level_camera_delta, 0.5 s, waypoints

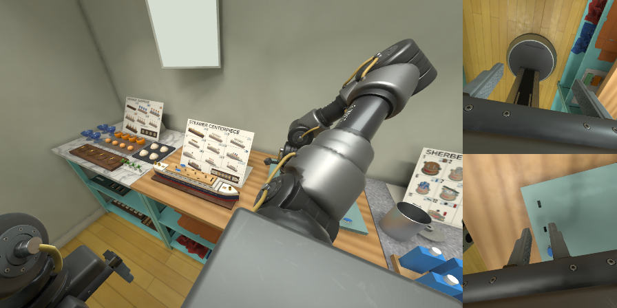R 216 522 451, -3 100 1, 31 0 95, 28. L -228 362 51, 0 100 0, 45 0 89, 110. Base. Head -63 35. Camera 631, 0 58 81, 100 0 0

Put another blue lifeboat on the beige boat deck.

R595534473499498496500 L500500500 B500500500
